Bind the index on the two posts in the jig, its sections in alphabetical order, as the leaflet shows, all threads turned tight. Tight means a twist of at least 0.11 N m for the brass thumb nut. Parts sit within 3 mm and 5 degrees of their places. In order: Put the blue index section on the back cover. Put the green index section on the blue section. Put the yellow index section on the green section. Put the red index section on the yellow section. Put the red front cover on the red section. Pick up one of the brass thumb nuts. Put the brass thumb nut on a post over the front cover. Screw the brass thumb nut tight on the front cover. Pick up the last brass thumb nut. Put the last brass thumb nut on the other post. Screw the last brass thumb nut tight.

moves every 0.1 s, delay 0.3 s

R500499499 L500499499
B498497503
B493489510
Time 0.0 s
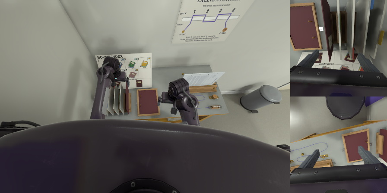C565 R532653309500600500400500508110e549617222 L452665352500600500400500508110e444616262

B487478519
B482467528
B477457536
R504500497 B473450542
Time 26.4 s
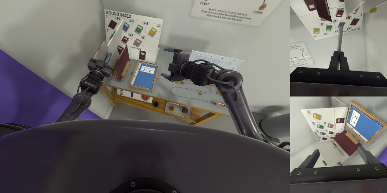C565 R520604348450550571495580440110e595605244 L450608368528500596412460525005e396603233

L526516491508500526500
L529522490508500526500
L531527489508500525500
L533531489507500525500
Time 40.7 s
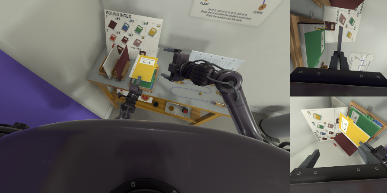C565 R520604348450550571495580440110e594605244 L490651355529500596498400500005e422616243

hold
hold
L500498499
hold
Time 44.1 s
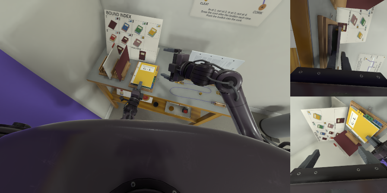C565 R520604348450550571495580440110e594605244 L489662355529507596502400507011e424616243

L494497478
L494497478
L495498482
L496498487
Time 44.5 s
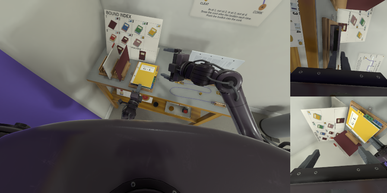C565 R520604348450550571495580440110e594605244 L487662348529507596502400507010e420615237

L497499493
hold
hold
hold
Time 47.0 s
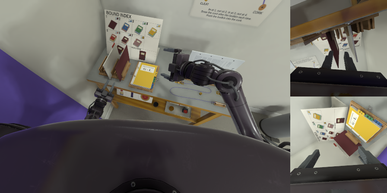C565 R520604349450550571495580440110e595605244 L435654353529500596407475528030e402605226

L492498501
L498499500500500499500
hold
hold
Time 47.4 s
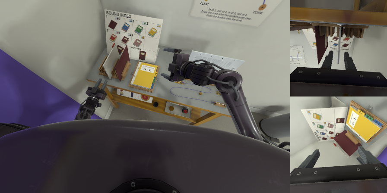C565 R520604349450550571495580440110e595605244 L426652355528500596404499528030e401605226

hold
hold
L501499499
hold
L501499499
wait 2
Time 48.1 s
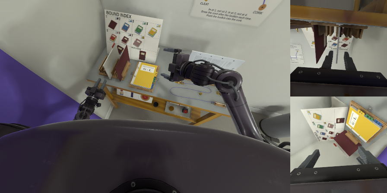C565 R520604349450550571495580440110e595605244 L426652356528500596404499528030e401605226

L503499505
L505498512
L507498520
L509498525
L509498526
L508499524
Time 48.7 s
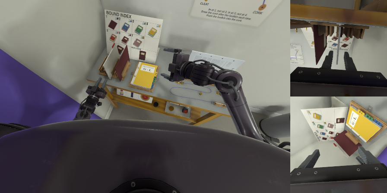C565 R520604349450550571495580440110e595605245 L427652359528499596404499528030e403607231

L506499519
L504499513
L502499506
L501499501
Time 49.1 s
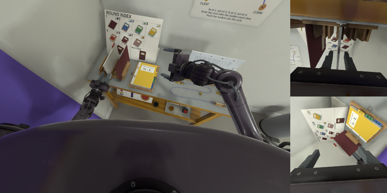C565 R520604348450550571495580440110e594605244 L431652371528499596404499528030e406610239

hold
L500499499500500499470
L500499499
hold
hold
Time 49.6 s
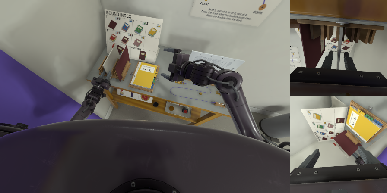C565 R520604348450550571495580440110e595605244 L432652373528499596404499528030e406610241

hold
hold
hold
hold
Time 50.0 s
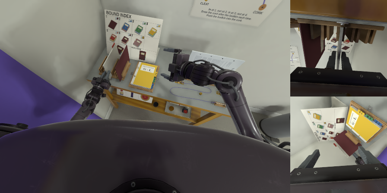C565 R520604348450550571495580440110e595605244 L432652373528499596404500528006e406610241

L500492499
L500482499
L500471499e487493494
L501464499
L501456499
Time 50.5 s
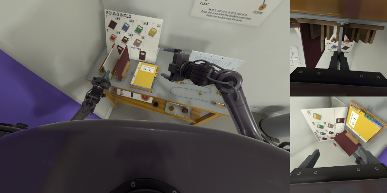C565 R520604348450550571495580440110e595605244 L432650373528500596404500528005e405609239

L500451499
L500448499
L501449499
L501455499
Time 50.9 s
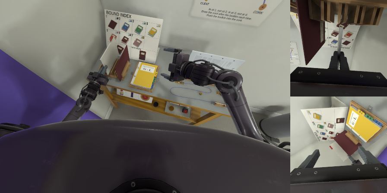C565 R520604348450550571495580440110e595605244 L432633373528500596404500528005e398605235

L500462499
L500471499
L501480499
L500489499
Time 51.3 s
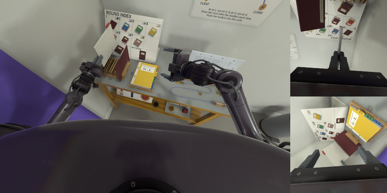C565 R520604348450550571495580440110e595605244 L432613373528500596404500528005e393600233

hold
L501498499
hold
L501499499501500501500
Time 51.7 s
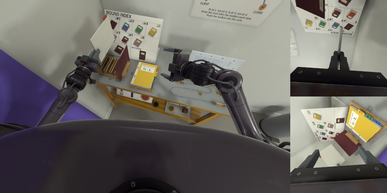C565 R520604348450550571495580440110e595605244 L432606373528500596404500528005e392599233

L505500497502500504500
L510500495504500508500
L517500493505500514500
L523501492506500519500
L527502490507500522500
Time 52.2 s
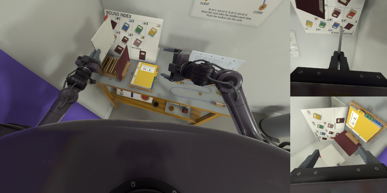C565 R520604348450550571495580440110e595605244 L434606373528499596404493528005e392599233

L529503489508500525500
L531504489508500526500
L532507489508500526500
L533511488508500526500
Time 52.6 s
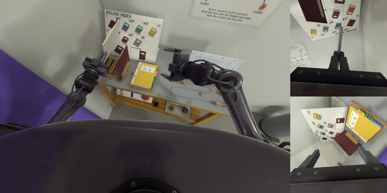C565 R520604348450550571495580440110e595605244 L445608369528499596412460525005e393600234

L534516488508500526500
L535521488508500526500
L536526488508501525500
L536531488507501524500
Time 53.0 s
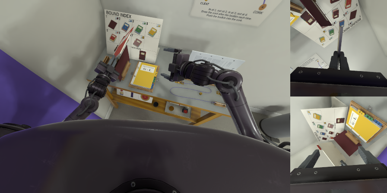C565 R520604348450550571495580440110e595605244 L459613364528500596435426518005e397604236

L535535489507500524500
L534537489507500523500
L532538490506500521500
L528539491505500518500
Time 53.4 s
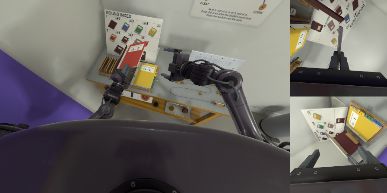C565 R520604348450550571495580440110e594605244 L475627359528500596467406509005e406610238

L523540492504500515500
L515539494503500510500
L508535497502500505500
L503527498
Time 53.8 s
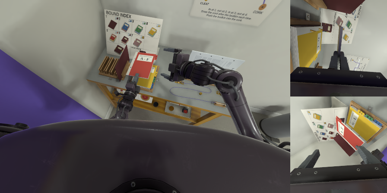C565 R520604348450550571495580440110e594605244 L487645356528500596495400502005e417615241

L500518499
L499509499
hold
hold
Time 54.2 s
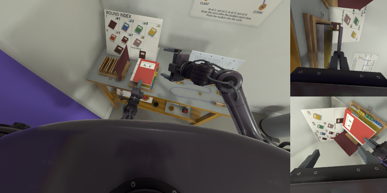C565 R520604348450550571495580440110e594605244 L490656355528500596500400500005e423616242

L499498499501500500500
hold
L500500499500500500500
L500502499499500501500
L499502499498500501500
L499502499498500500500
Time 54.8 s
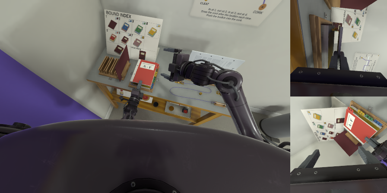C565 R520604348450550571495580440110e594605244 L490658355528500596500400500005e425617243

L499503499498500500500
L499504500498500501500
L499502500498501501500
hold
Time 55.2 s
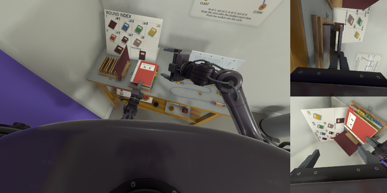C565 R520604348450550571495580440110e594605244 L490660355528504596501400504005e424617243

hold
hold
hold
hold
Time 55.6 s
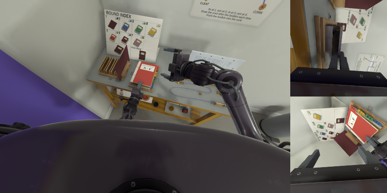C565 R520604348450550571495580440110e594605244 L489661355529507595502400506005e423616243

L499500499
hold
L499499499
L499499499
hold
L499500499500499500510
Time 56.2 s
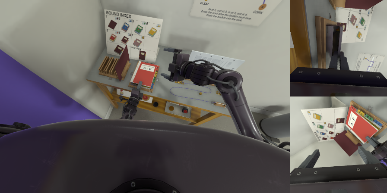C565 R520604348450550571495580440110e594605244 L489661355529507595502400506005e423616243

L499499499500499500505
L499499499
hold
L499501498
